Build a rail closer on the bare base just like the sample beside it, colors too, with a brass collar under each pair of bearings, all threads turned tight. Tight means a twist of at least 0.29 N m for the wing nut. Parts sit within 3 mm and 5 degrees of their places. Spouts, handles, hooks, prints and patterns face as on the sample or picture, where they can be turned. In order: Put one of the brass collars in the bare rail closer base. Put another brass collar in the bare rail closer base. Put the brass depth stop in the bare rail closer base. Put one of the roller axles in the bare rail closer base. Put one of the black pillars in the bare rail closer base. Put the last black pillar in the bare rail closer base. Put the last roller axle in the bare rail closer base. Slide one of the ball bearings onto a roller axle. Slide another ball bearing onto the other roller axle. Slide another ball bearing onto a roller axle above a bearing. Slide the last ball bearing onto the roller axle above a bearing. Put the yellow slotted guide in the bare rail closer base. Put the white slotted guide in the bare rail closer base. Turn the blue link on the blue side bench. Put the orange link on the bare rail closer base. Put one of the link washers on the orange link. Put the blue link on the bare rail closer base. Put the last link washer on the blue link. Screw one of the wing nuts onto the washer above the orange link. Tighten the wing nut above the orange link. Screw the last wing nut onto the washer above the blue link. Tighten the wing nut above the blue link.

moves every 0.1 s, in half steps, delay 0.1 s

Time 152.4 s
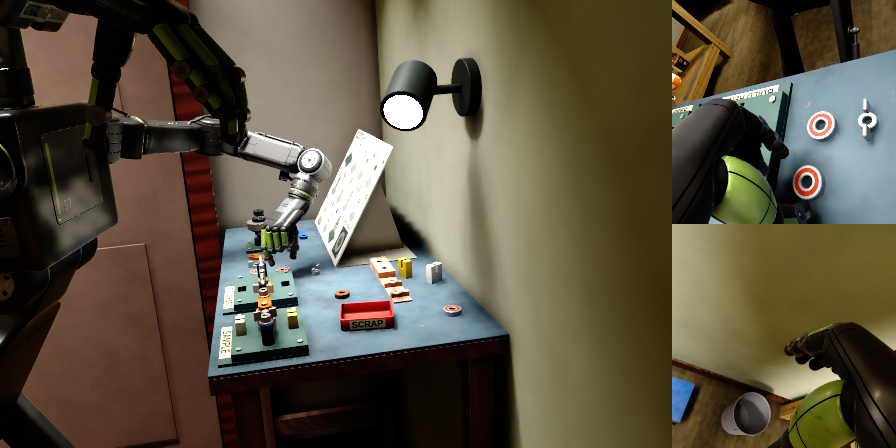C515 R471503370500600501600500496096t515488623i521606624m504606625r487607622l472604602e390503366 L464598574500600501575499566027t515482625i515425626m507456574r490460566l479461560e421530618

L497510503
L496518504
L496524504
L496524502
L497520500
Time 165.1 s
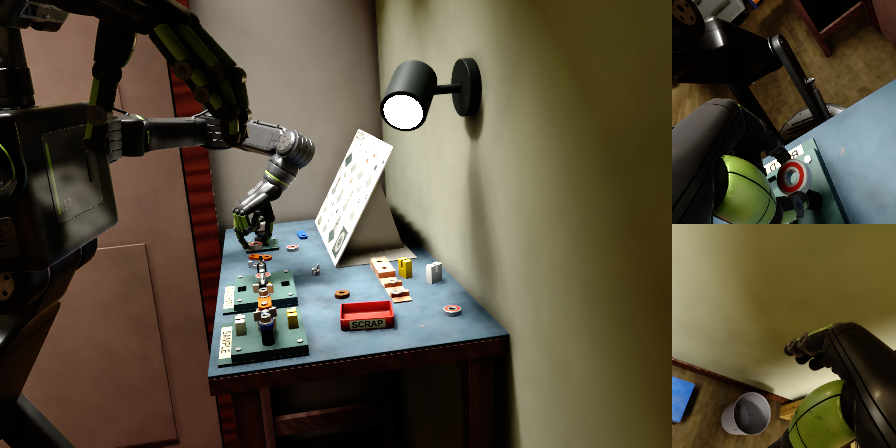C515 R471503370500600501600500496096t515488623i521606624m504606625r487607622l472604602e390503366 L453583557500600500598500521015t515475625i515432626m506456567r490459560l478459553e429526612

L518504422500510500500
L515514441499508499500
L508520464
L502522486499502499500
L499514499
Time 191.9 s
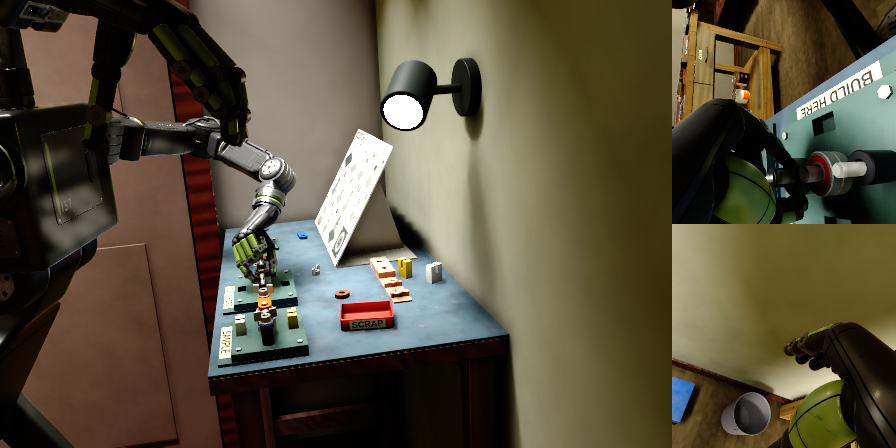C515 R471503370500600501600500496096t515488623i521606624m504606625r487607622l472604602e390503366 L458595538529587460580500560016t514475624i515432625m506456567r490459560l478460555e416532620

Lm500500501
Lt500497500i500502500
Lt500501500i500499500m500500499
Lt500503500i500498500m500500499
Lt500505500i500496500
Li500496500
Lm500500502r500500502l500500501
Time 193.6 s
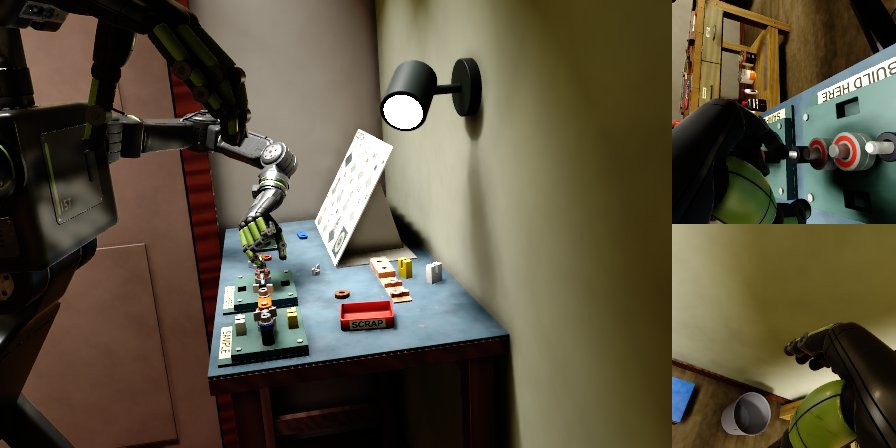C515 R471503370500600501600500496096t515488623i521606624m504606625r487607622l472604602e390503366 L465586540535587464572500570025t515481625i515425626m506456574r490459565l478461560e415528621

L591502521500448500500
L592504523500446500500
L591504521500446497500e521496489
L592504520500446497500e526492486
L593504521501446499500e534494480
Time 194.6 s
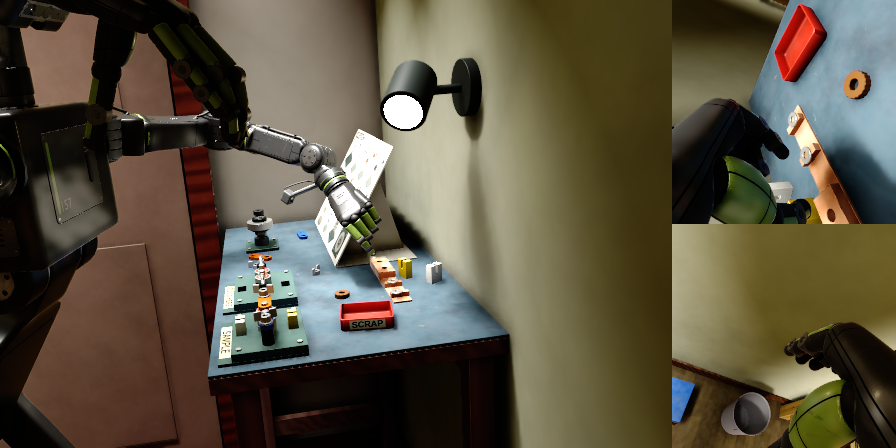C515 R471503370500600501600500496096t515488623i521606624m504606625r487607622l472604602e390503366 L516588552549587508481501598025t515481625i515425626m506456574r490460566l478461560e429526612

L565508515501462499500
L543510512501474499500
L523510507501486499500
hold
hold
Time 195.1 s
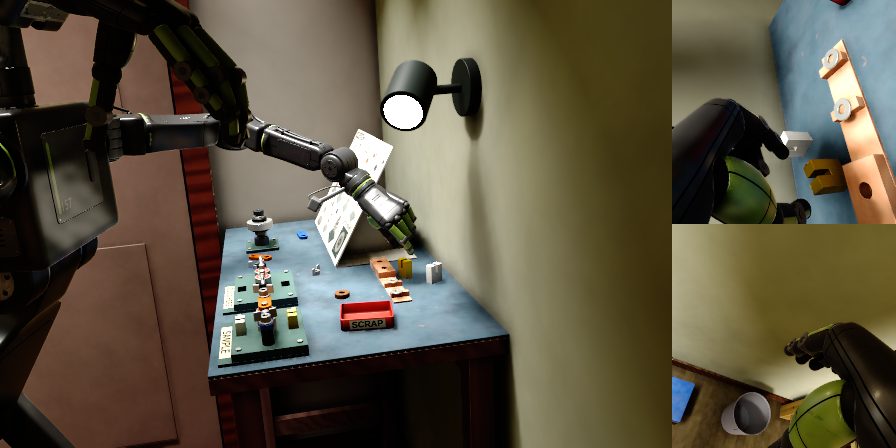C515 R471503370500600501600500496096t515488623i521606624m504606625r487607622l472604602e390503365 L532590556544587522453501588025t515481625i515425626m506456574r490460566l478461560e438526603

hold
hold
L499504501
L497512503500502500500
L497522503
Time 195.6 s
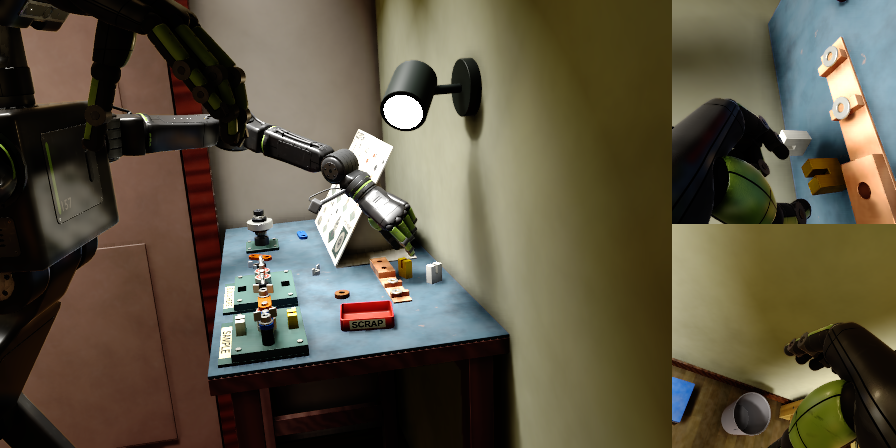C515 R471503370500600501600500496096t515488623i521606624m504606625r487607622l472604602e390503365 L532591556544587523453501588025t515481625i515425626m506456574r490460566l478461560e438526603

L499526501499504499500
L497526500
L499520501501500499500
L499510501
L497502500500500500500
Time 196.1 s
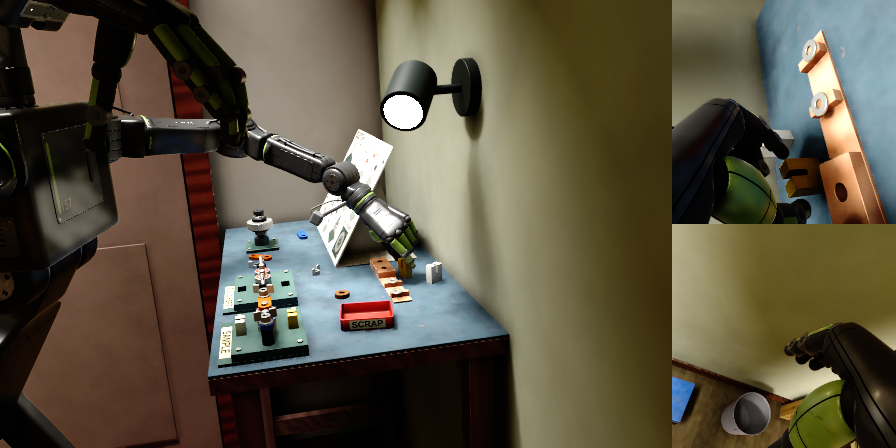C515 R471503370500600501600500496096t515488623i521606624m504606625r487607622l472604602e390503365 L532598556545586522455501589025t515481625i515425626m506456574r490460566l478461560e439530602

hold
Lt500494500i500506500
hold
Li500506500
Lt500495500i500507500
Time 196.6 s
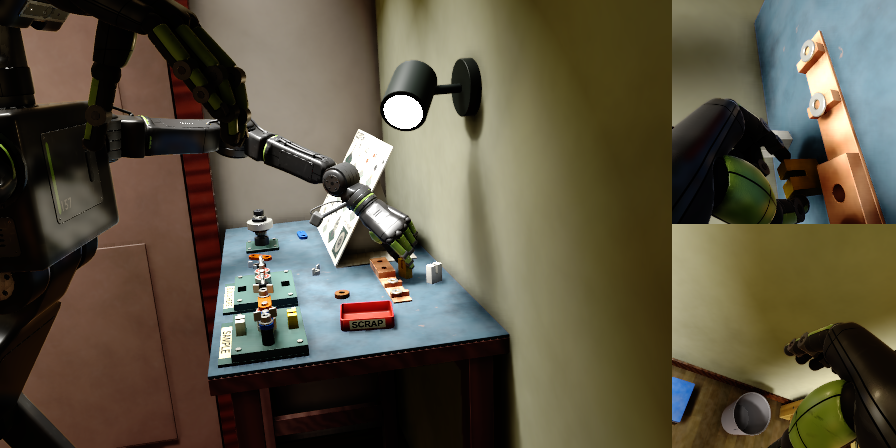C515 R471503370500600501600500496096t515488623i521606624m504606625r487607622l472604602e390503365 L532598556545586522455501589018t515476625i515430626m506456574r490460566l478461560e439530602

Lt500495500i500507500
Lt500498499i500503499
Lt501494498i501507498m500500499r500500499l500500499
Lt501489497i501511497m500500497r500500497l501500497
Lt501487497i501511497
Lt501487497i502512497m500500497r500500497l501499497
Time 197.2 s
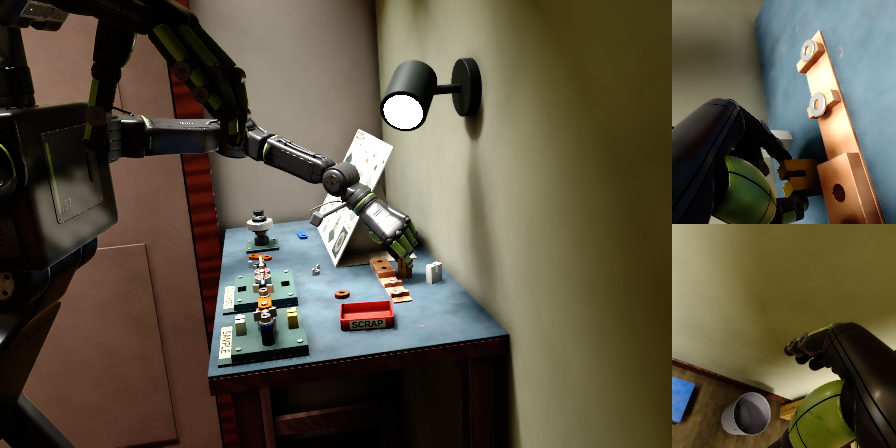C515 R471503370500600501600500496096t515488623i521606624m504606625r487607622l472604602e390503365 L532598556545586522455501589015t515475624i515433626m506456573r490460565l478461559e439530602

Li502512497m500500497r500500497l501499497
Lm500500497
Lm500500497r500500497l500500498
L499496501
L499488501m500500497r500499497l500500498e504490498
L496478502
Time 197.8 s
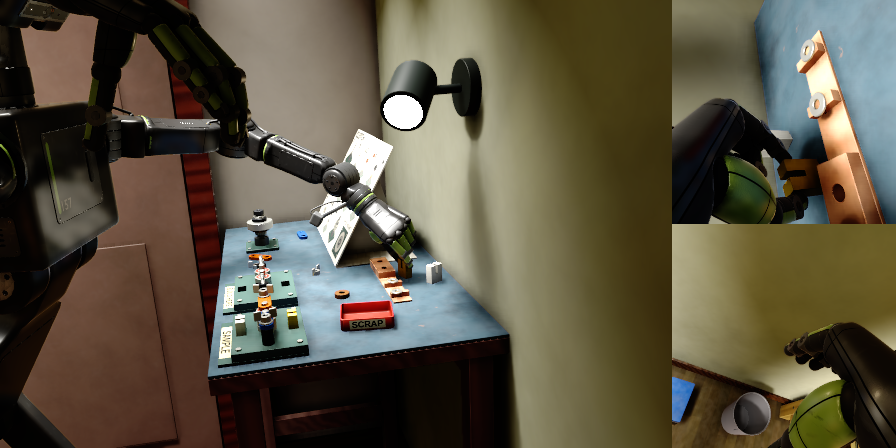C515 R471503370500600501600500496096t515488623i521606624m504606625r487607622l472604602e390503365 L532598556545587522455501589015t515475624i515434626m506456568r490460559l479460554e439530602

L489466501m500500497l500499498
L482456500500502500500
L463458494500506500500m500499498r499499499
L441468491500508500500
L420482488500510500500
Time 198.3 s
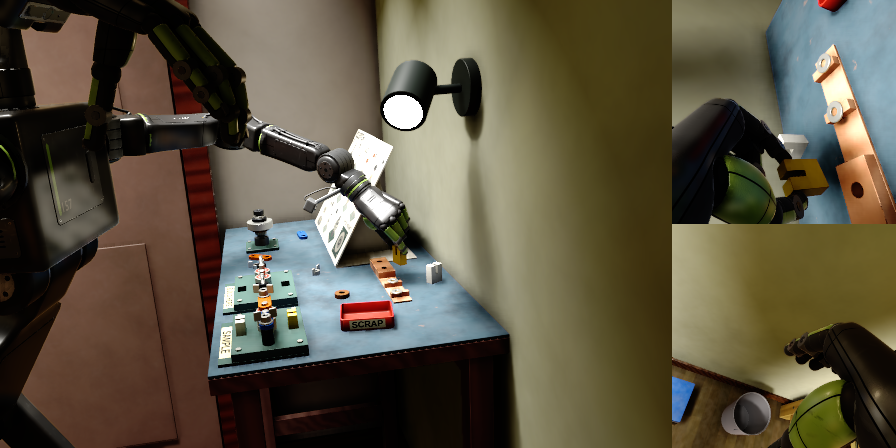C515 R471503370500600501600500496096t515488623i521606624m504606625r487607622l472604602e390504366 L528589555546586521456501590015t515475624i515434626m506456564r490459557l478459552e436525606

L403494486500512500500r500499499l500499499
L397500484500514500500e447494541
L396500482499514501500e450496536
L397500481499514501500e451498531
L396502482500514503500
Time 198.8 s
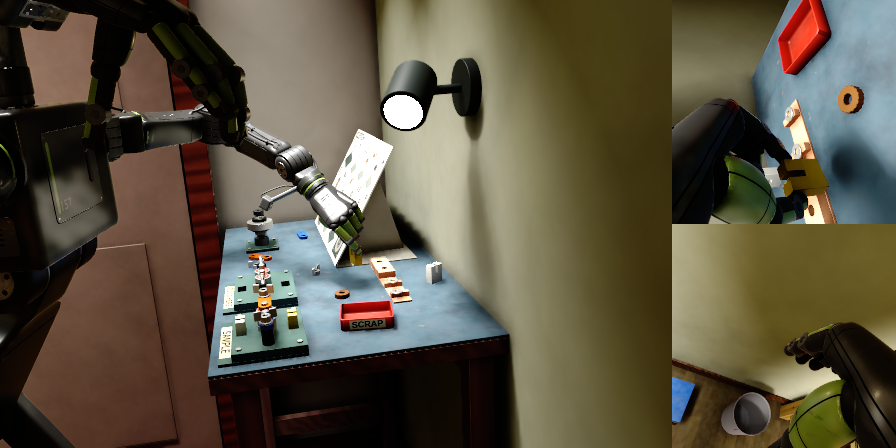C515 R471502370500600501600500496096t515488623i521606624m504606625r487607622l472604602e390503366 L503587551548586516467501594015t515475624i515434626m506455563r490457556l478458551e422523617

L397500484501514501500
L398502485500514500500
L408506486499512501500
L421510486499510501500
L446514489500508500500
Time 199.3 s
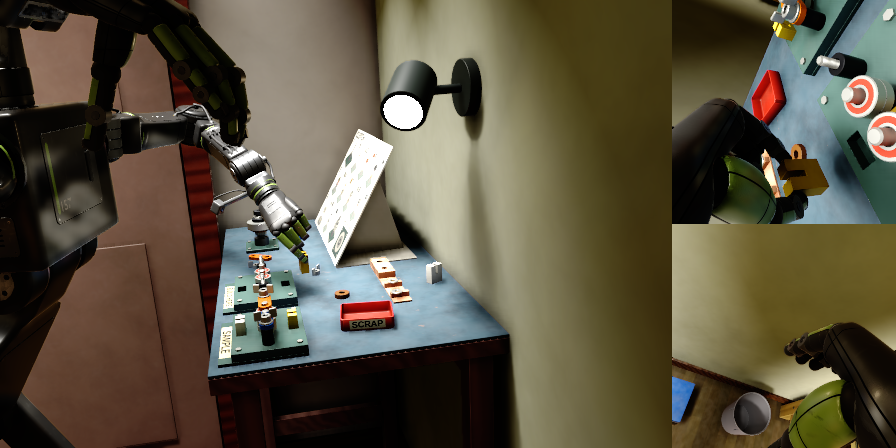C515 R471503370500600501600500496096t515488623i521606624m504606625r487607622l472604602e390503366 L476588546549586510479501598015t515475624i515434626m506455563r490457556l478458551e408524625

L467514495
L484508500
L494502500499502501500
hold
hold
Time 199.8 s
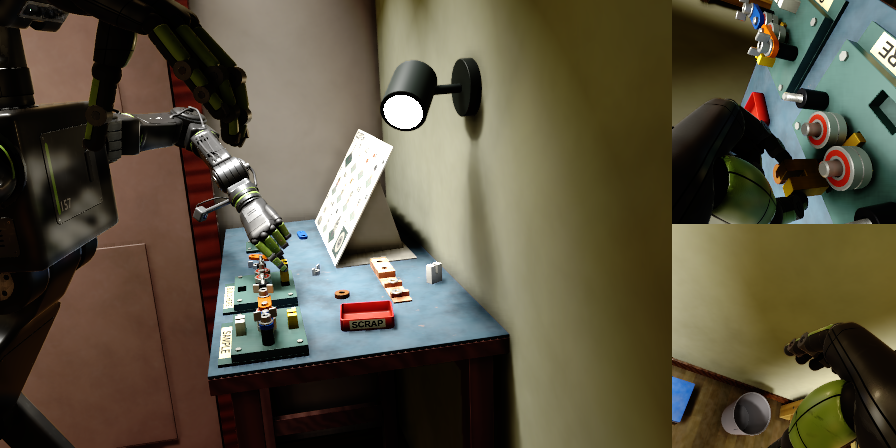C515 R471503370500600501600500496096t515488623i521606624m504606625r487607622l472604602e390503366 L468591544549587508483501599015t515475624i515434626m506455563r490457556l478458551e404525626

hold
L499502501
L500506500
L500508500
L499508501
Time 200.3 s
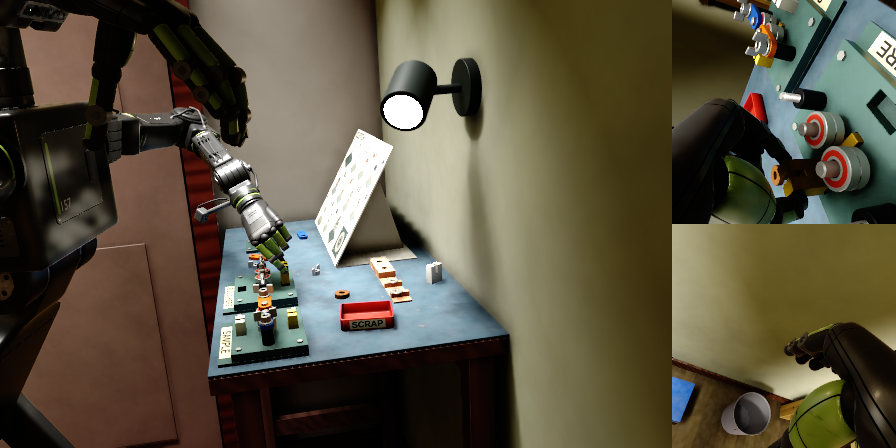C515 R471503370500600501600500496096t515488623i521606624m504606625r487607622l472604602e390503366 L468592544549587507484501599015t515475624i515434626m506455563r490457556l478458551e405525626

L496508502
L497510500
L499510501501500499500
L499508501
L499508501
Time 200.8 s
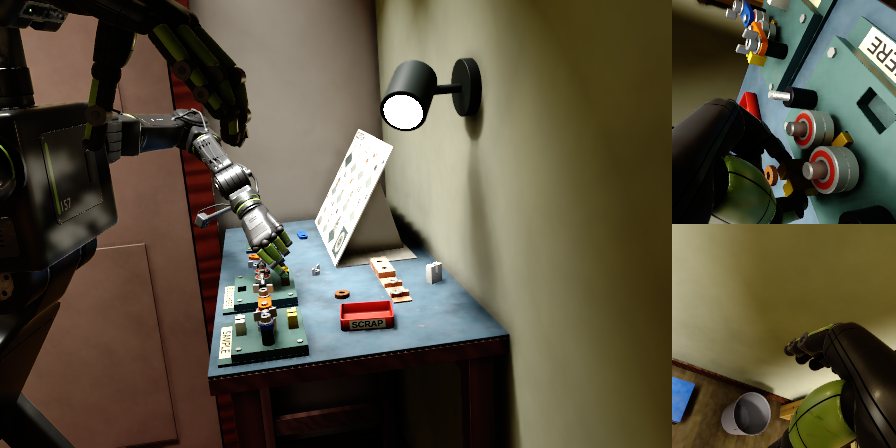C515 R471503370500600501600500496096t515488623i521606624m504606625r487607622l472604602e390503366 L468595544550587508484501599015t515474624i515434626m506455563r490457556l478458551e406526626

L499508501
L499506501
hold
L499498501
hold
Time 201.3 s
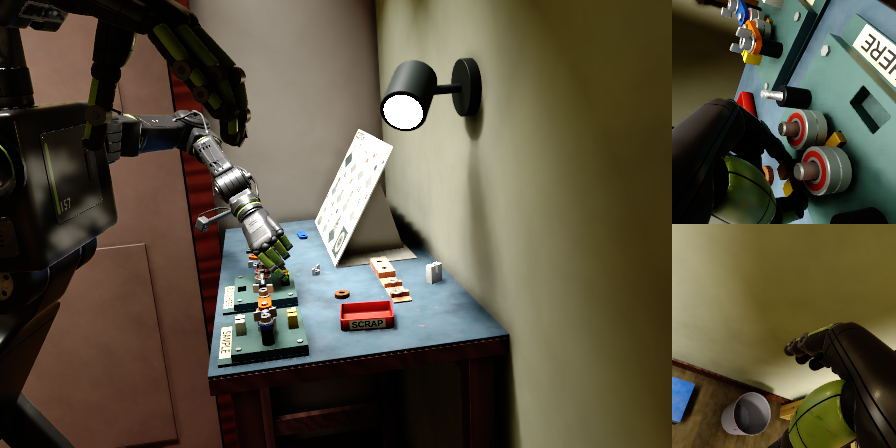C515 R471503370500600501600500496096t515488623i521606624m504606625r487607622l472604602e390503366 L468597544550586508484501599015t515475624i515434626m506455563r490457556l478458551e406527625

hold
hold
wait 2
Lt501489498i501511497
Lt500495499i500505499
Lt500501500i500499500
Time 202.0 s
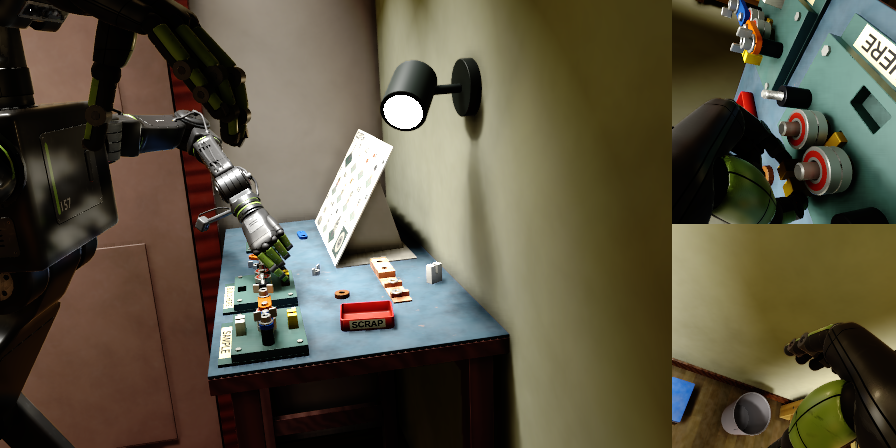C515 R471503370500600501600500496096t515488623i521606624m504606625r487607622l472604602e390503366 L468597544550587508484501599015t515475624i515434626m506455563r490457556l478458551e406527625

Lt500502500i500497500
Lt500504500i500495500
Lt500504500
Lt500502500i500496500m500501502r500501502l500501501
Li500498500m500501506r500501504l500502504
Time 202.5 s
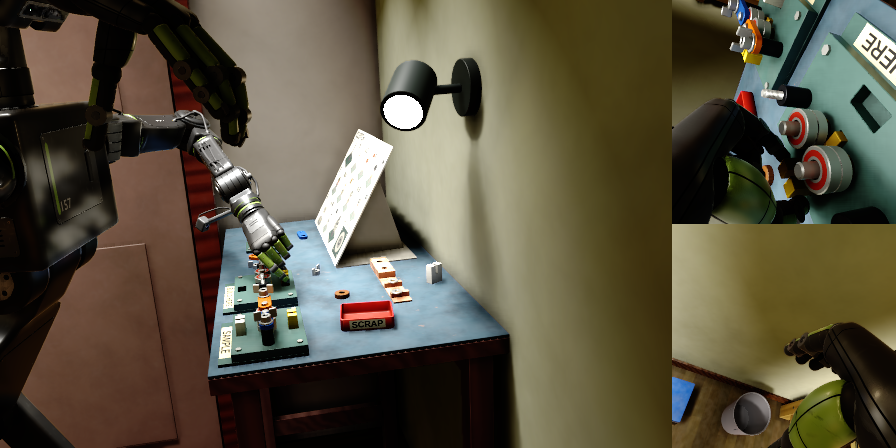C515 R471503370500600501600500496096t515488623i521606624m504606625r487607622l472604602e390503366 L468597544550586508484500599022t515479624i515429626m506455563r490457556l478458551e406527625

Lm500502507l501503504
L496492502m500501507r500501506l501501505
L496484502m500500505
L507472501499500501500r500501505l500500503
L520466502497498503500t500498500i500504500m500499502l500500503
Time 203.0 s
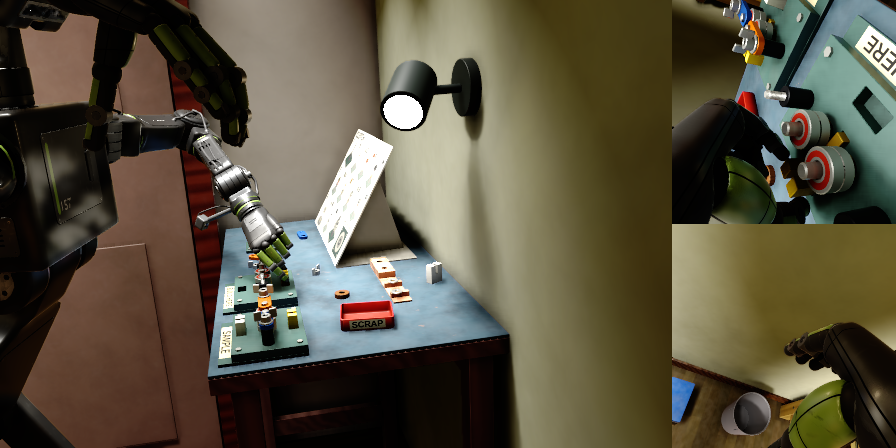C515 R471503370500600501600500496096t515488623i521606624m504606625r487607622l472604602e390503366 L468595544549587508484500599022t515479624i515427626m506457572r490459563l478461556e406527626

L540468500499494504500t500495500i500506500r500500502
L560474502498488506500
L581482502496486507500t500496500i500505499l501500500
L595492504495484509500t501500500i500501500l501500500
L601498504495482509500t500499500
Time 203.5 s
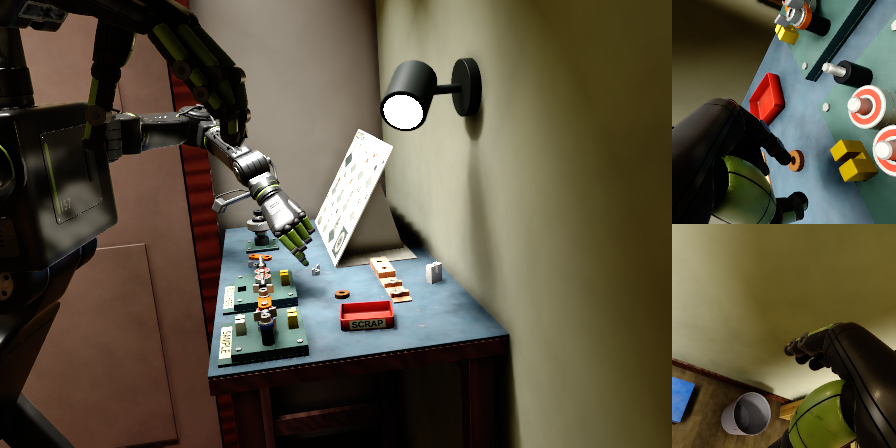C515 R471503370500600501600500496096t515488623i521606624m504606625r487607622l472604602e390503366 L481588544545589509476502597015t515475624i515433626m506456574r490460566l478461559e413524622

L601496504495482506500i500499500e564494461
L599496503495482506500
L601496504496482507500
L599498505498482509500
L599498505498482509500
